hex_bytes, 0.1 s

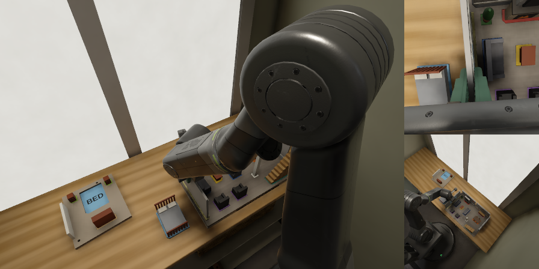R -49 610 417, -13 97 20, 86 1 51, 8. Base. Camera 731, -1 70 71, 100 2 0

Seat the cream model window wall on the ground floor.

7F5801814800800800FFF800800800
